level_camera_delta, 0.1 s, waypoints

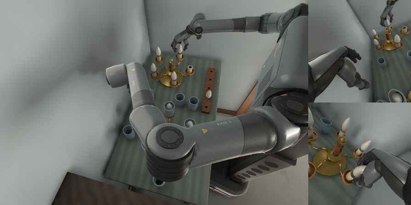R 105 844 919, 0 100 1, -100 0 3, 43, tips 16 17 124, 26 77 124, 6 77 124, -13 40 67. L -169 654 496, 0 100 0, 19 0 -98, 76, tips 16 0 124, 28 -93 125, 6 -93 125, -13 -40 67. Base. Camera 1018, -7 86 51, 100 8 0

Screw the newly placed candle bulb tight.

R500499500500503500481t500512500i499489500m500489500r500500500 L500501499500498501499t500500500i500500500m500501500r500500500 B500500500
